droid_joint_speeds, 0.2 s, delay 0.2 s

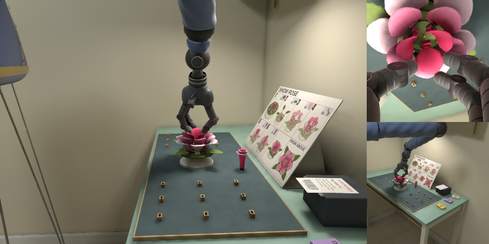R joints 96 36 -123 107 -41 -3 18, 743 -93 938, 12 32 -94, -77 63 12, 28, tips 0 -26 176, 15 30 178, -15 20 176. Torso joints 852. Base. Camera 435 -926 1174, 28 93 -23, 96 -29 -2

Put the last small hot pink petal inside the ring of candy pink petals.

[-0.01, -0.01, 0.00, -0.01, 0.00, -0.01, 0.00, 0.91, 0.000, 0.000, 0.000, 0.000, 0.000, 0.000, 0.000, 0.000, 0.000, -0.001, 0.000, 0.000, 0.00]
